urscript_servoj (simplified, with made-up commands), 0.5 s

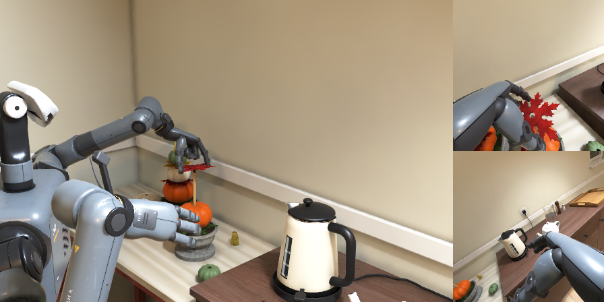R joints 18 52 43 131 -85 98 -104, 360 -201 403, 12 84 -53, 97 -20 -10, 96, tips 17 -13 122, 29 106 123, 6 107 125, -18 107 121. L joints -29 78 53 128 80 -77 61, 460 441 292, 20 -34 -92, -86 -52 1, 54, tips 17 1 124, 28 -94 126, 6 -45 63, -14 -43 56. Torso joints 524. Base. Camera 355 -1151 833, 12 95 -29, 99 -13 1
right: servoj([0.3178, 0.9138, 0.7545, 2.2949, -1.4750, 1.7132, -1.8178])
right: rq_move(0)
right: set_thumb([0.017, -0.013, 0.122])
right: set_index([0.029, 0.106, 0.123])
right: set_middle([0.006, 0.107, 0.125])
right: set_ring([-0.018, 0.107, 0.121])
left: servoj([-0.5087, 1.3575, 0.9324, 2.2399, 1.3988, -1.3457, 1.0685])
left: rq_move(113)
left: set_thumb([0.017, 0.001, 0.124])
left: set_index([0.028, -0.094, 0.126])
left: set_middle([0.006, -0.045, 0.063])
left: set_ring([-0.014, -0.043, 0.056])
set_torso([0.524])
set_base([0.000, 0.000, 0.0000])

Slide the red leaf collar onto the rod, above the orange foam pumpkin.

left: servoj([-0.5166, 1.3421, 0.9205, 2.2502, 1.3823, -1.3337, 1.0662])
left: rq_move(154)
left: set_thumb([0.018, -0.008, 0.125])
left: set_index([0.027, -0.085, 0.127])
set_base([0.000, 0.000, -0.0003])
